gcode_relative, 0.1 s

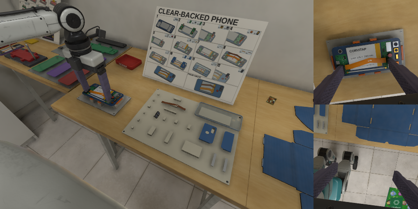R 279 -304 1199, 0 0 -100, 0 -100 0, 128. L 424 450 899, 0 0 -100, 0 -100 0, 103. Base. Head 28 46. Camera 141 38 1286, 61 33 -72, 47 -88 0

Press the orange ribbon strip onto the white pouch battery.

T2 G91 G1 X1.1 Y0.0 Z0.6
